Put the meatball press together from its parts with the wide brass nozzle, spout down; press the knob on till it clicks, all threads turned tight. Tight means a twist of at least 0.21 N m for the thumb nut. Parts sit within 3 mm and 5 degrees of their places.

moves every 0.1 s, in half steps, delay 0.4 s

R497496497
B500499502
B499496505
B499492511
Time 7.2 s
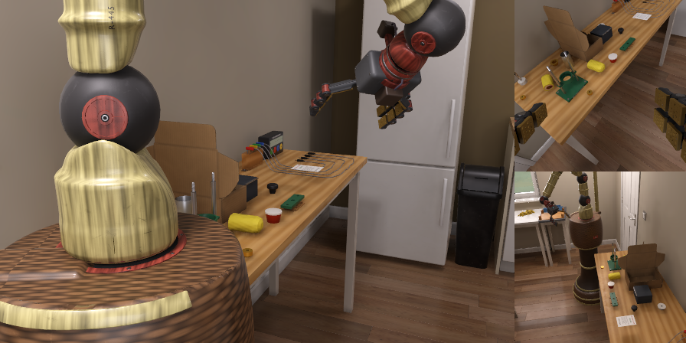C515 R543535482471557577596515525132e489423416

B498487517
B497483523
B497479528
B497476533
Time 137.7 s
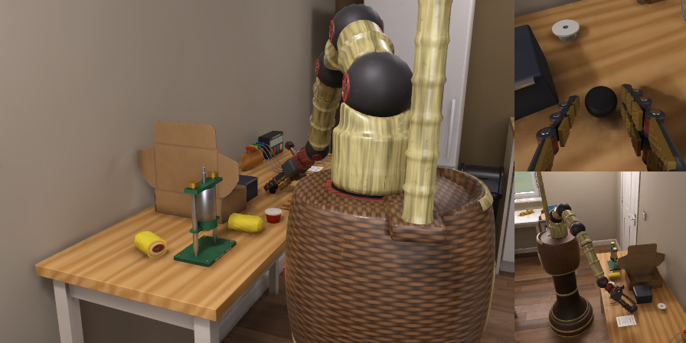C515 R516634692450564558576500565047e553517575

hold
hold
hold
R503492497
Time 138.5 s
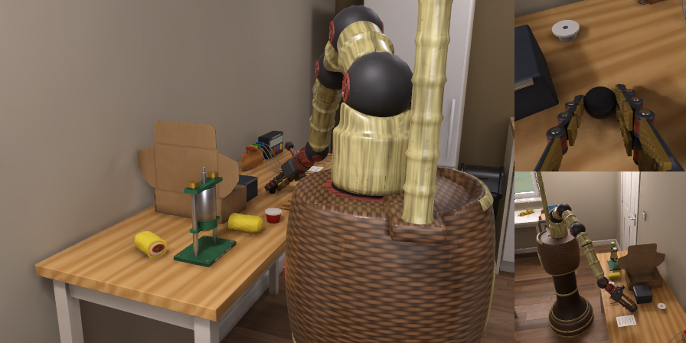C515 R516634692450563559576500565041e553518575

R502490496e501510502
R502466496
R502438496
R499408493
R498390486500498500500
R496378477500496500500
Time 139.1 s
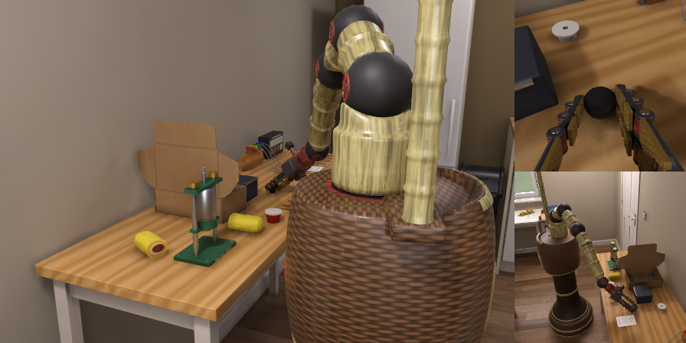C515 R516632692450563559576500565041e553516574

R492376467499494498500
R488380452497492500500
R485388437498492501500
R480402419498490501500
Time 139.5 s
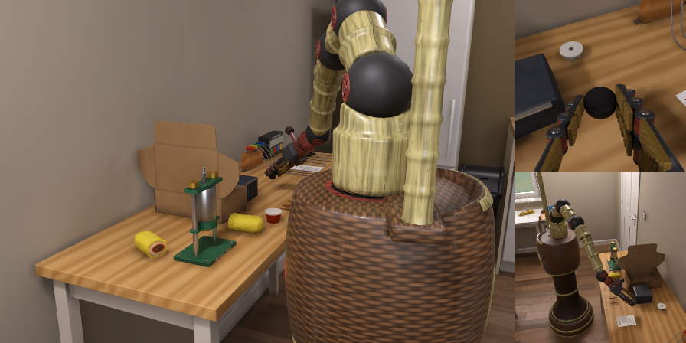C515 R516610690449563559575499566041e553496570

R475412408498486501500
R473428396498484501500
R472444389497482500500
R470456383497480500500
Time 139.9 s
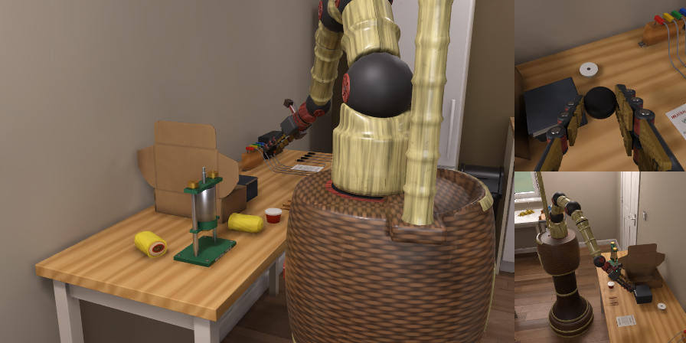C515 R513589680447563557573499569041e552473560

R467462380498478501500
R466466379498474501500
R466466379497470500500
R467460380497460500500
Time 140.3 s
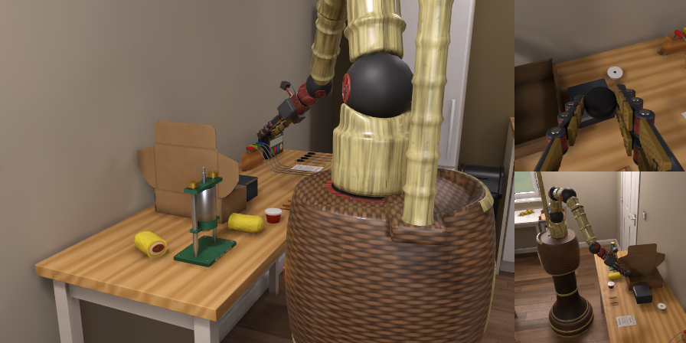C515 R506574655441564549564499577041e552457545

R466456381497452500500
R464456383497450500500
R460460381497452500500
R455468381497464500500
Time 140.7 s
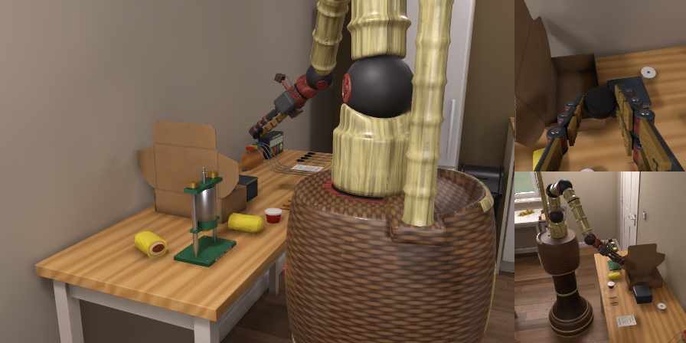C515 R499567629432564536546499589041e552447533

R450472382498474501500
R446476380498480501500
R446478383498484501500
R446480383498484501500
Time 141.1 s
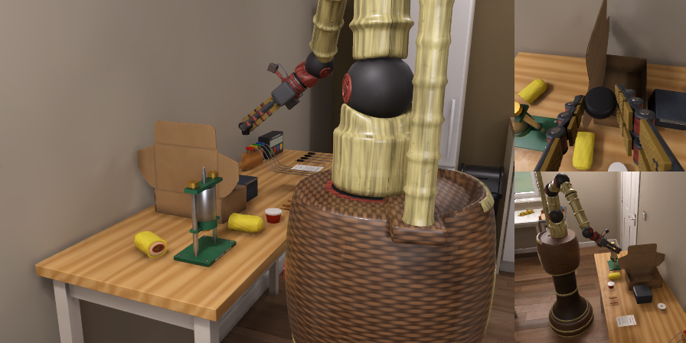C515 R491560608425564514518500598041e550439524

R446482386498484501500
R449486393498486501500
R454494405498486501500
R472514437498490501500
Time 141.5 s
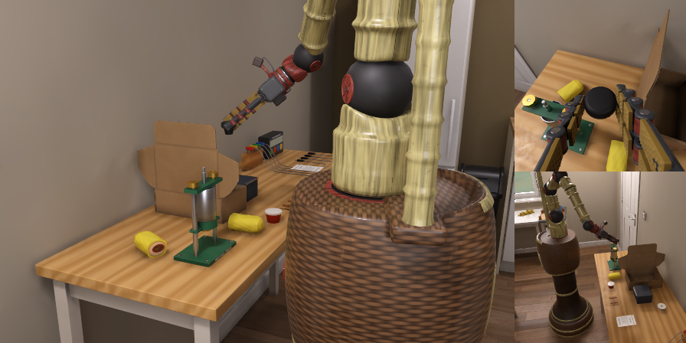C515 R480555583424564505506500600041e547433509

R488528471498494501500
R499522490
R502506499
hold
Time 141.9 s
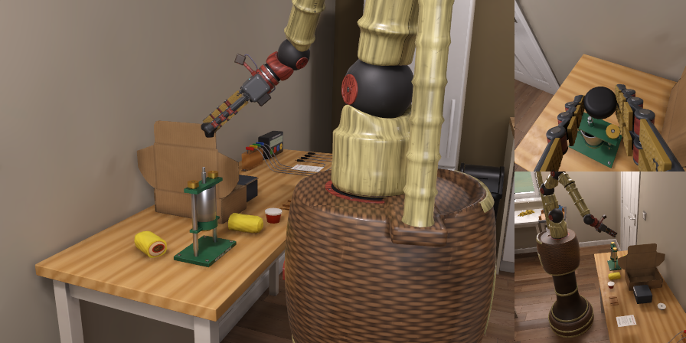C515 R469554562424564497496500600041e546431501

hold
hold
hold
R500518497500498500500
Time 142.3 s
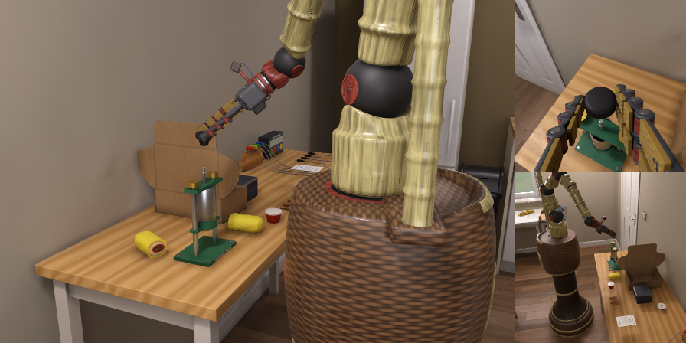C515 R468558561423564495495501600041e545432503

R497540497
R497552497
R497546497
R500536494
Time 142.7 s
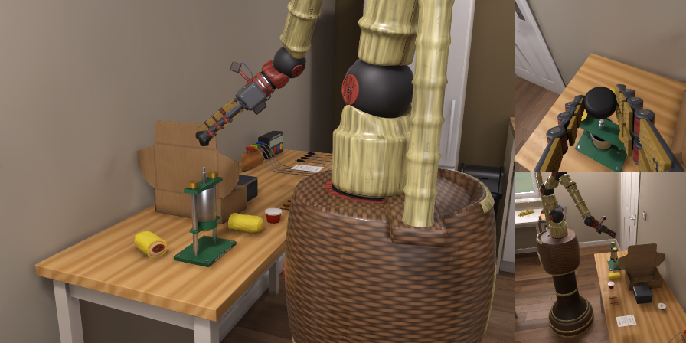C515 R468558560423564495494500600041e544433504

R502524496500500500500
R503518497
R503518497
R502518499
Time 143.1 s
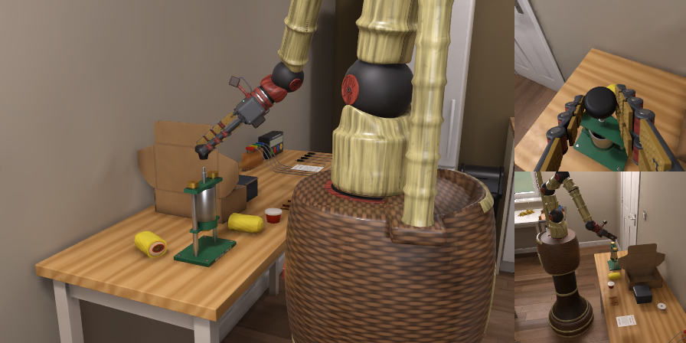C515 R467569560423564494494501600041e541438510

R502516496
R502508496
hold
hold
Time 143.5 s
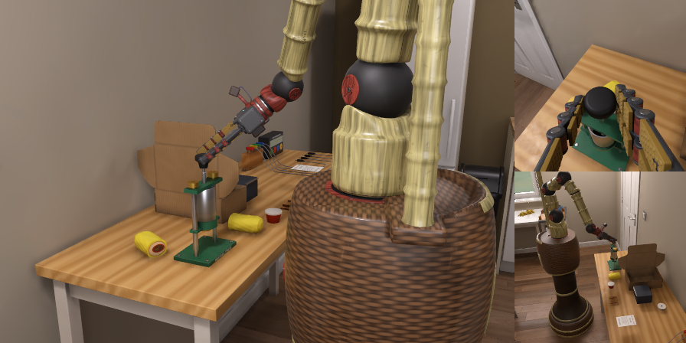C515 R467574560423564494493501600041e540441513

hold
R502506496
R502510496
R502516496
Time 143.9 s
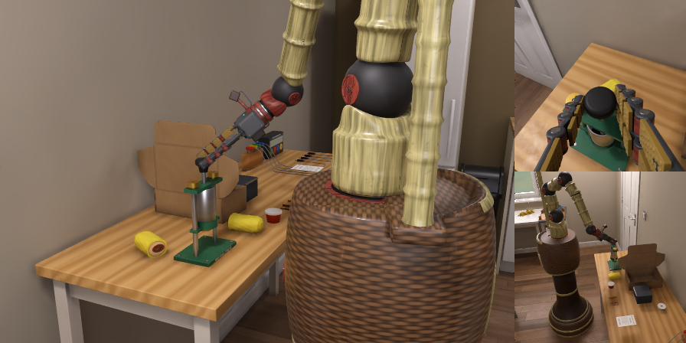C515 R467576560423564495494501600041e540442514

R502522496
R502526496
R502532496
hold
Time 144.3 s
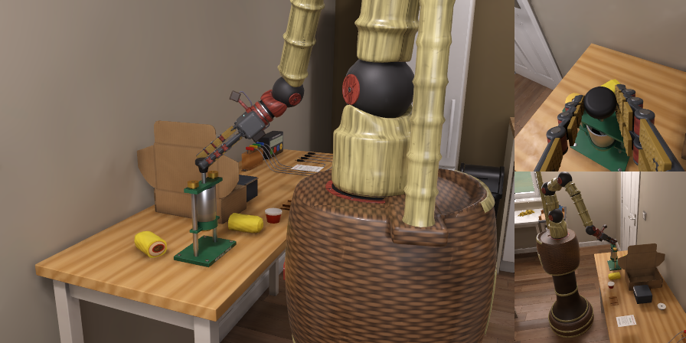C515 R467576560422563494493501600041e540443515

hold
hold
R500516494499502493513
R500502494
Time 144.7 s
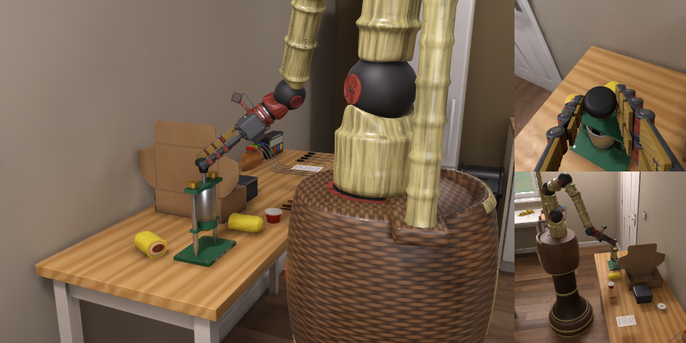C515 R467577560421561494493501600041e540444516

R500500494
R502500496500500494500
hold
R503498495
